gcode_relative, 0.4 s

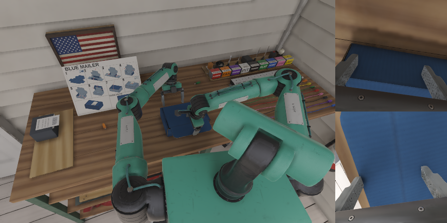R 471 -35 109, 21 1 -98, 97 15 21, 100. L 673 32 69, -45 -6 -89, 14 -99 0, 110. Base. Camera -65 179 893, 63 -10 -77, -13 -99 2

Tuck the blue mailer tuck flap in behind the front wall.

T1 G91 G1 X-5.6 Y0.3 Z-6.5 A0.1 B-0.5 C0.0 S100.1
